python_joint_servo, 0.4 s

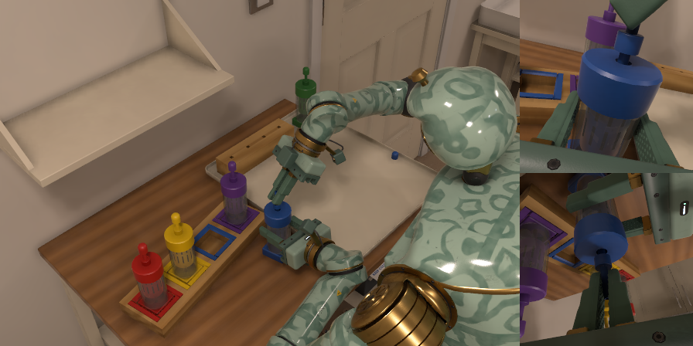R joints 86 30 -69 116 -130 86 169, 474 8 177, 22 54 -81, -93 37 0, 7. L joints 45 21 -82 121 -12 -98 -73, 482 4 84, 97 -18 -14, -18 -98 1, 54. Torso joints 265. Base. Camera -66 707 1017, 48 -58 -66, -79 -61 -4
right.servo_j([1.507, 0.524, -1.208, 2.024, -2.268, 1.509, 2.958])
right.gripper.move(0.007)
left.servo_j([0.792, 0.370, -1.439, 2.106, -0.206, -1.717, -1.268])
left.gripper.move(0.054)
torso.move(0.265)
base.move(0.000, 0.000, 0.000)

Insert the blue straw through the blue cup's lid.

right.servo_j([1.489, 0.527, -1.215, 2.027, -2.282, 1.496, 2.960])
right.gripper.move(0.000)
left.servo_j([0.791, 0.370, -1.439, 2.106, -0.208, -1.717, -1.268])
left.gripper.move(0.044)
